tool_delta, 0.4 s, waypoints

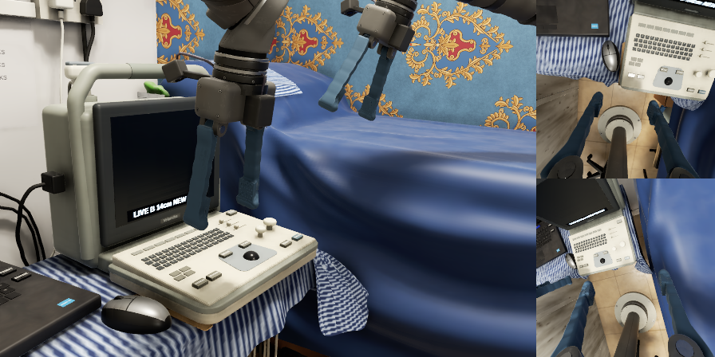R 143 77 780, -33 94 5, 62 18 76, 124. L -50 187 557, -10 99 7, 57 0 82, 88. Camera 1064, 1 26 97, 100 -4 0

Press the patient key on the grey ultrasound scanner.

R500500500500500500500 L467493469500499500536
